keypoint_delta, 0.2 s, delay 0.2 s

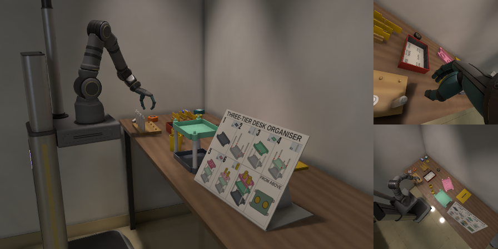R -214 422 1922, 6 100 0, 97 -6 -23, 32, tips 12 17 104, 18 62 105, 4 61 105. Base. Camera 580, 0 26 97, 100 2 0

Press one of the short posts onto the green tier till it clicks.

R474530529486497494488502503t500500500i500500500m500500500
